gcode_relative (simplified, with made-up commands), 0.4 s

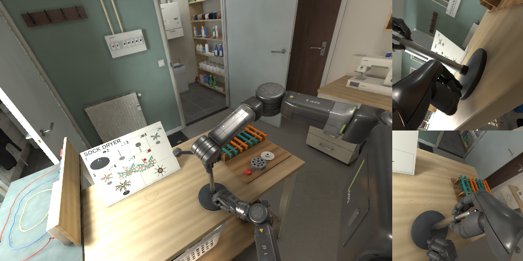R 498 -67 198, 1 0 -100, 46 -89 0, 14, tips 17 33 124, 24 62 125, 6 63 125, -10 43 56, -22 41 51. L 458 -30 20, 63 22 -74, -75 42 -52, 0, tips 21 -44 80, 17 -51 125, 6 -43 75, -10 -40 66, -22 -38 60. Base. Camera 168 351 758, 55 -62 -56, -81 -57 -15

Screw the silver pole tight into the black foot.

T1 G91 G1 X0.7 Y0.4 Z0.3 A0.4 B0.2 C23.4 S12.5
T1 M100 (thumb) 1.1 -15.1 5.0
T1 M100 (index) 1.7 9.5 2.4
T1 M100 (middle) 0.2 10.1 4.2
